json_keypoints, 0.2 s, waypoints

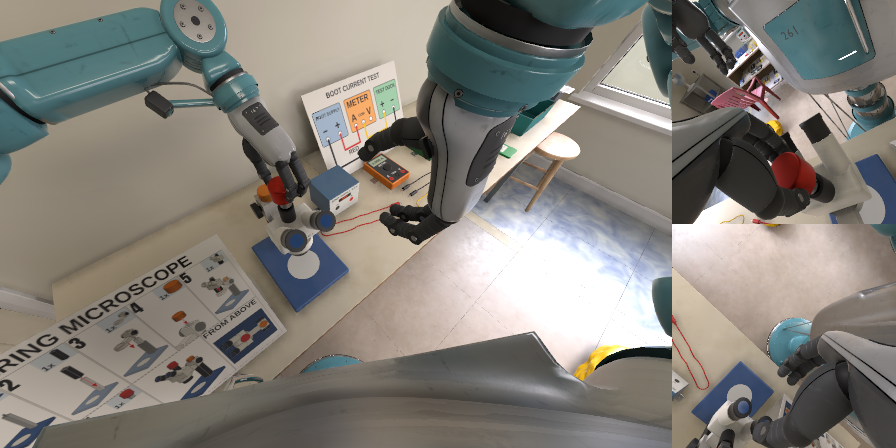R 302 -93 429, 60 37 -70, -60 -36 -71, 59, tips 15 10 124, 21 83 126, 4 84 126. L 427 39 317, 0 1 -100, 70 72 0, 36, tips 15 -20 124, 21 -72 125, 4 -71 125. Base. Camera 133 -12 611, 56 -9 -82, -16 -99 0
{"right": {"points": [229.6, -137.6, 513.5, 325.9, -78.5, 457.0, 278.2, -107.0, 401.0], "thumb": [14.9, 9.7, 124.5], "index": [21.5, 83.3, 125.6], "middle": [3.9, 83.9, 125.7]}, "left": {"points": [427.4, 38.6, 437.4, 447.0, 59.4, 317.5, 407.7, 19.0, 317.3], "thumb": [14.9, -20.0, 124.1], "index": [20.9, -71.5, 125.4], "middle": [4.0, -71.0, 125.2]}, "base": [0.0, 0.0, 0.000]}

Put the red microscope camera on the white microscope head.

{"right": {"points": [229.7, -138.4, 513.2, 326.0, -79.3, 456.8, 278.2, -107.8, 400.6], "thumb": [14.7, 9.9, 124.5], "index": [21.4, 83.1, 125.6], "middle": [3.9, 84.0, 125.7]}, "left": {"points": [426.3, 39.4, 427.2, 442.1, 54.3, 307.3, 412.3, 24.0, 307.1], "thumb": [16.9, -40.2, 119.6], "index": [20.3, -58.7, 122.3], "middle": [3.8, -64.8, 123.4]}, "base": [0.1, -0.2, 0.000]}
